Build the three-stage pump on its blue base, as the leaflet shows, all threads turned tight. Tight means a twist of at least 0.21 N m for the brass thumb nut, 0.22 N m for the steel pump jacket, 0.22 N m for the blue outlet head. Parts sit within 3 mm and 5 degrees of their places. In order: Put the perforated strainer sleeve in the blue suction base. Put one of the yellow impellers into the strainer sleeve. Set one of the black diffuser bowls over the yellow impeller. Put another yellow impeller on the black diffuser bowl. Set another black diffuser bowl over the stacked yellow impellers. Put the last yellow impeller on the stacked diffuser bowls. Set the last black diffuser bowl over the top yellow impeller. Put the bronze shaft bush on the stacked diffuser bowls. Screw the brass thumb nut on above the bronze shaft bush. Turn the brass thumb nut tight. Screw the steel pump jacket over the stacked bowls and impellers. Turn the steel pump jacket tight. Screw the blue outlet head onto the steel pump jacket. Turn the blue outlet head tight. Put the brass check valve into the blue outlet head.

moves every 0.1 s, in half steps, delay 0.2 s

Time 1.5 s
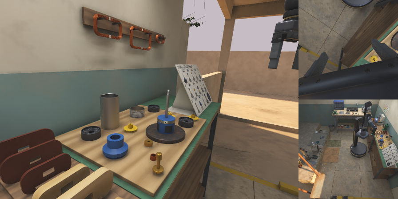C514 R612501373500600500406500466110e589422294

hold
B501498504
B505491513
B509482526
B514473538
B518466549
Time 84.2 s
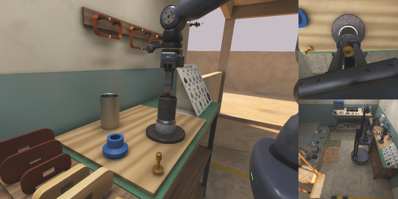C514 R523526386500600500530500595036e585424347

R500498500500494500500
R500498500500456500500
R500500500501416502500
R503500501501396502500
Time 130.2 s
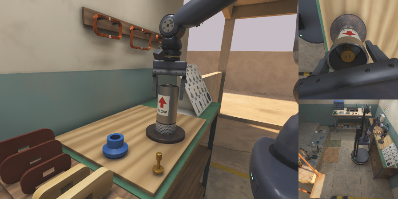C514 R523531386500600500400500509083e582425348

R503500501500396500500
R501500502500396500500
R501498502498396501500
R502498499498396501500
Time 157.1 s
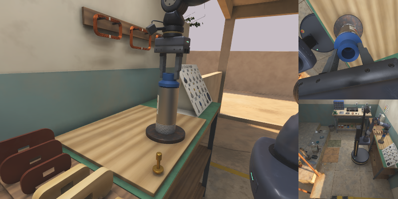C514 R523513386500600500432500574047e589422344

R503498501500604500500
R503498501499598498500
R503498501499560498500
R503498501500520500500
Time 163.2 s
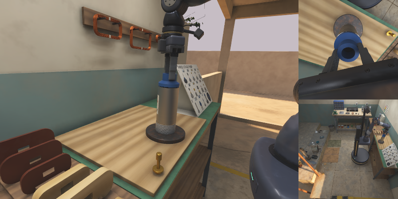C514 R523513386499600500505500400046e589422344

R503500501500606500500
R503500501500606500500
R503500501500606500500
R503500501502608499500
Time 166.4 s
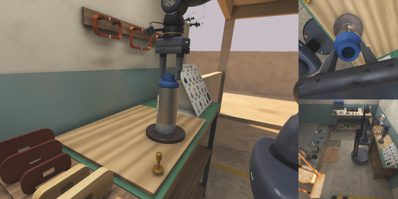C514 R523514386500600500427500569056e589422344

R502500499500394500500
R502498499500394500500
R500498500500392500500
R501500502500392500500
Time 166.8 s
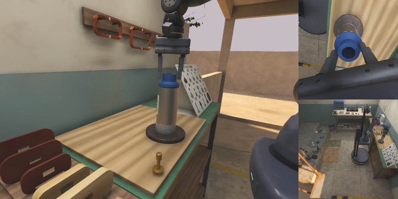C514 R523514386500600500400500495056e589422344

R503500501500392500500
R502500499500392500500
R500498500500392500500
R500500500500394500500
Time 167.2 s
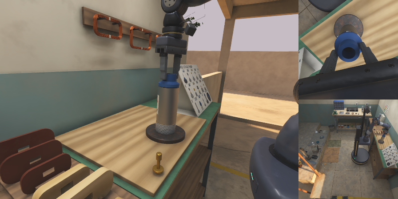C514 R523514386500600500434500425056e589422344

R503500501500394500500
R503500501500392500500
R501498502500394500500
R500498500500392500500
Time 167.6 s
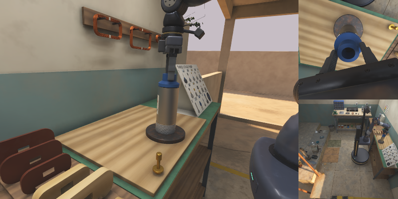C514 R523514386500600500510500400056e589422344

R502500499500394500500
R502500499500394500500
R501498502500394500500
R501498502500392500500
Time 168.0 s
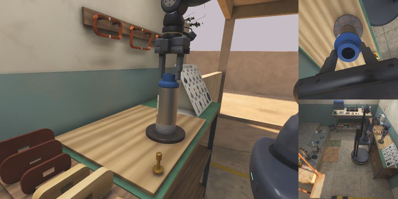C514 R523514386500600500578500438056e589422344

R502500499500398500500
R502500499500438500500
hold
R501500502500498500500
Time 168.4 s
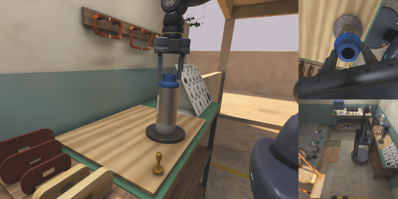C514 R523514386500600500599500512056e589422344

R503500501500500500485
hold
hold
R500498500
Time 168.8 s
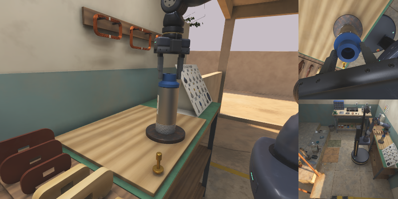C514 R523514386500600500598500521052e589422344

hold
hold
R503498501500508500495
R503498501500546500500
R503498501500586500500
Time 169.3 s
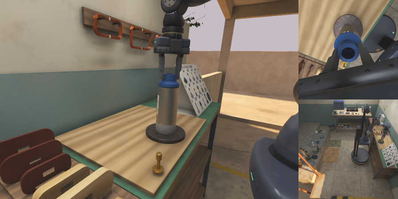C514 R523514386500600500598500520046e589422344

R503498501500602500500
R503498501500606500500
R503498501500608500500
R503498501500608500500
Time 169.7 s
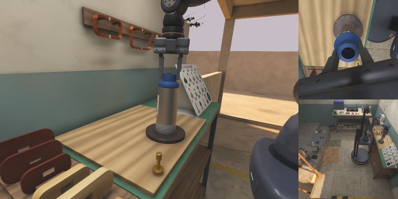C514 R523514386500600500595500469046e589422344

R503498501500608500500
R503498501500606500500
R503498501500606500500
R503498501500606500500
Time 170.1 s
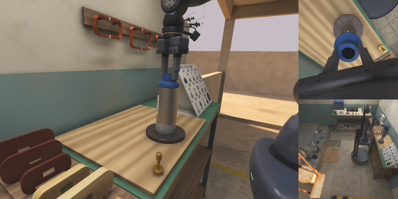C514 R523514386500600500543500410046e589422344

R503498501500608500500
R503498501500608500500
R503498501500606500500
R503498501500606500500
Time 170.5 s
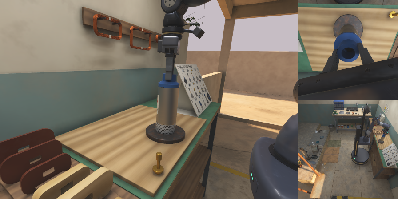C514 R523514386500600500464500407046e589422344

R503498501500606500500
R503498501500608500500
R503498501500608500500
R503498501500606500500
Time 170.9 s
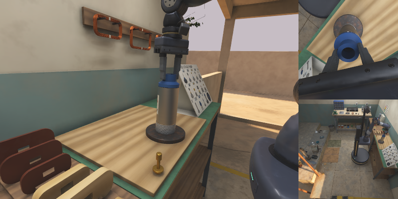C514 R523514386500600500405500470046e589422344

R503498501500606500500
R503498501499606498500
R503498501499606498500
R503498501500606500500
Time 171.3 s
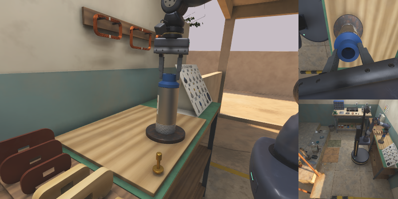C514 R523514386500600500408499539046e589422344

R503498501500608500500
R503498501500608500500
R503498501500606500500
R503498501500598500500
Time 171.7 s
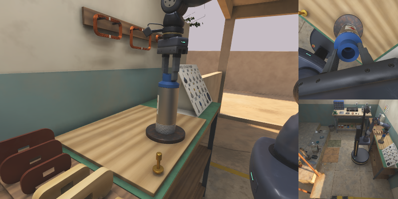C514 R523514386500600500464500593046e589422344

R503498501500562500500
R503498501499522498500
hold
R503498501500500500500
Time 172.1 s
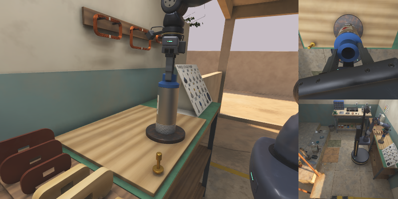C514 R523514386500600500529500596046e589422344

hold
R503498501500500500511
hold
hold
hold
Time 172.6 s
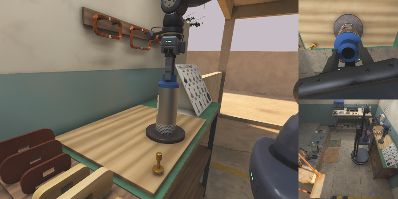C514 R523514386500600500531500595049e589423344

R500500500500492500500
R500500500500456500500
R502500499500416500500
R503500501500396500500
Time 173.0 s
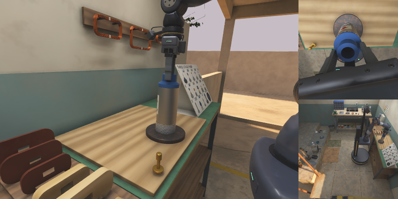C514 R523514386500600500525500597057e589423344

R503498501500394500500
R501498502498394501500
R500500500498392501500
R500500500500392500500
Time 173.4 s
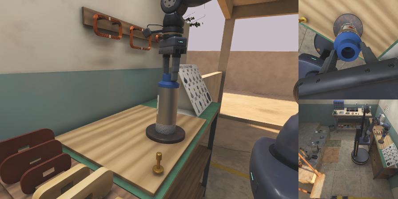C514 R523514386500600500451500587057e589423344

R502500499500392500500
R503498501498394501500
R503498501498394501500
R500500500500392500500
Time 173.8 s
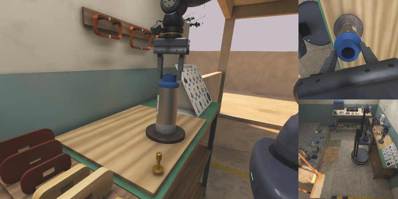C514 R523514386500600500403500525057e589423344

R500500500500394500500
R500500500500392500500
R503498501500392500500
R503498501500392500500
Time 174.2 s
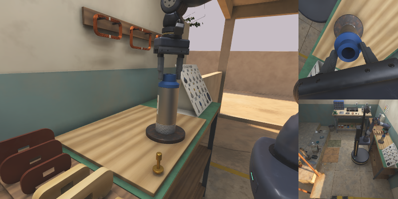C514 R523514386500600500410500457057e589423344

R503500501498392501500
R500500500498394501500
R500500500500394500500
R502498499500394500500
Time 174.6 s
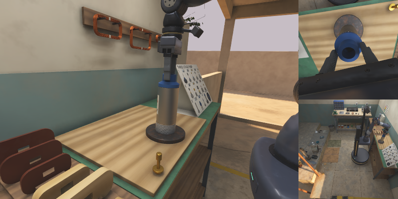C514 R523514386500600500470500405057e589423344

R503498501500394500500
R503500501500394500500
R500500500500394500500
R500500500500392500500
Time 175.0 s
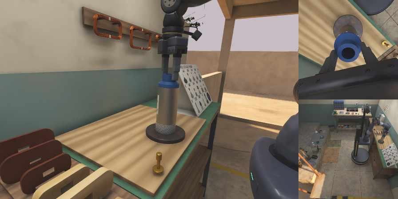C514 R523514386500600500556500417057e589423344

R501498502500394500500
R503498501498394501500
R502500499498400501500
R502500499500436500500
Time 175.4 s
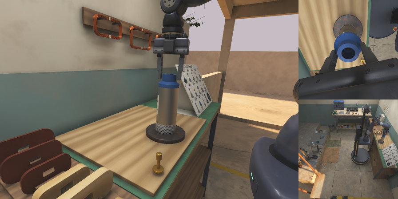C514 R523514386500600500598500482057e589423344

hold
hold
R501498502500500500484
hold
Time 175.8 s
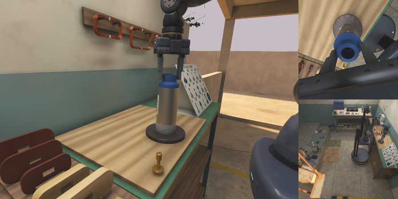C514 R523514386500600500598500521057e589423344

hold
R502500499
R503500501500508500500
R503500501500544500500
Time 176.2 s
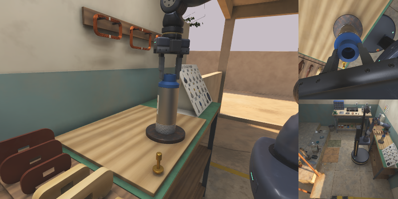C514 R523514386500600500598500521046e589423344

R503500501500584500500
R502500499500604500500
R502500499500608500500
R502500499500608500500
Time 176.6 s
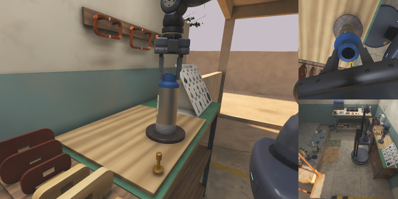C514 R523514386500600500598500479046e589423344

R502500499500608500500
R502500499500606500500
R503500501500606500500
R503500501500606500500
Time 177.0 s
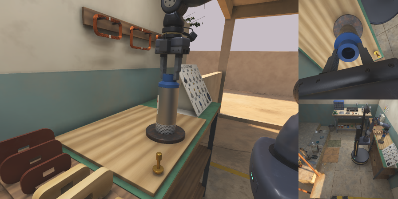C514 R523514386500600500560500420046e589423344

R501500502502608499500
R501500502499608498500
R501500502500606500500
R501500502500608500500
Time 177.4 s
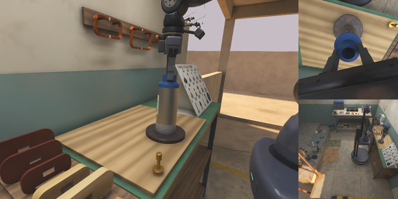C514 R523514386500600500484500401046e589422344

R501500502500608500500
R501500502500606500500
R501500502502606499500
R501500502502606499500
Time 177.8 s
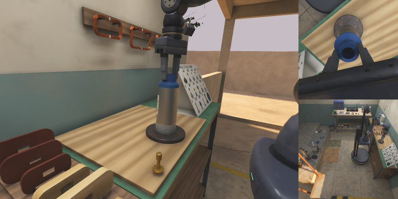C514 R523514386500600500418500443046e589423344

R503500501500608500500
R504500502500608500500
R504500502500606500500
R504500502500596500500
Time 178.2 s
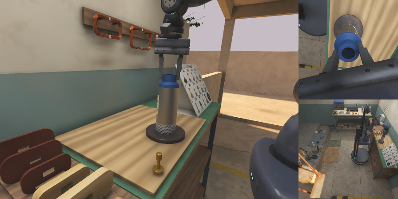C514 R523514386500600500404500530046e589423344

R504500502500584500500
R504500502499570498500
R503500501501558497500
R503500501502536499500
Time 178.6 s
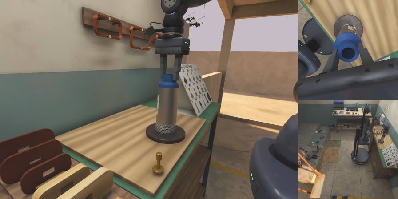C514 R523514386499600500438500579046e589423344

R500500500
hold
hold
R500500500500512500500
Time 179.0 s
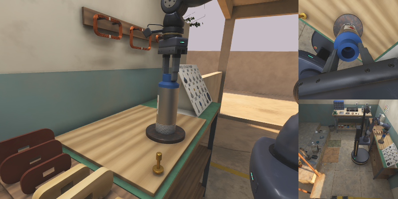C514 R523514386500600500461500592047e589423344

R500500500500522500500
R503500501500518500500
R503500501
hold
